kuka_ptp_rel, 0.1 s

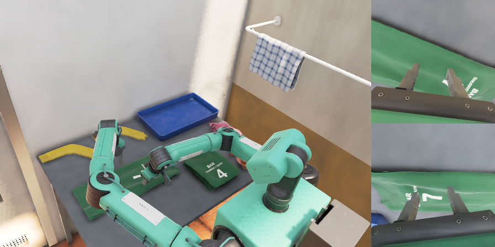R joints 78 7 -80 96 -123 100 75, 580 79 81, 36 -3 -93, -13 99 -9, 55. L joints 96 18 -104 55 -74 89 -136, 746 156 80, -12 -1 -99, 15 -99 -1, 55. Torso joints 536. Base. Camera -137 622 1100, 55 -57 -61, -66 -74 9

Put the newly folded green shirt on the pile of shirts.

R: PTP_REL {A1 -0.58, A2 -1.62, A3 0.13, A4 -2.40, A5 -0.63, A6 -0.46, A7 2.16}
L: PTP_REL {A1 -0.54, A2 -1.79, A3 -0.06, A4 -2.44, A5 -0.31, A6 0.62, A7 -3.55}
